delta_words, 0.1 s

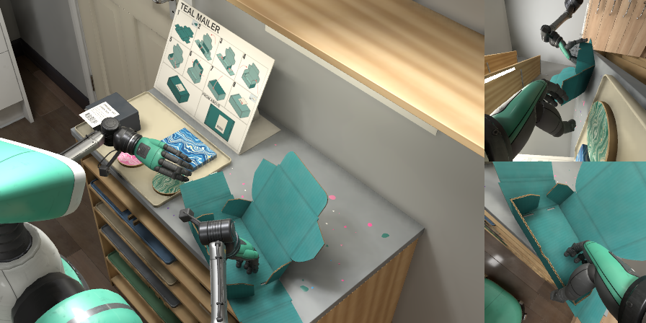R -24 1234 877, -16 97 -20, 61 25 75, 85, tips 16 -2 124, 21 94 125, 4 103 123, -12 92 122, -28 93 108. L -154 1198 1172, 82 58 4, -37 48 80, 44, tips 15 -17 124, 21 -76 125, 4 -77 125, -13 -77 121, -27 -79 109. Base. Camera 2083, 0 70 71, 100 -1 0

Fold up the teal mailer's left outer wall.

R left 2 down 9 near 4 tipnear 2 tipleft 2 close 3t500500500i500500500m501496502r500501500l500502499 L right 28 down 2 away 7 tipaway 0 close 1t500500500i500499500m501501499r500500500l500500500 B500500500
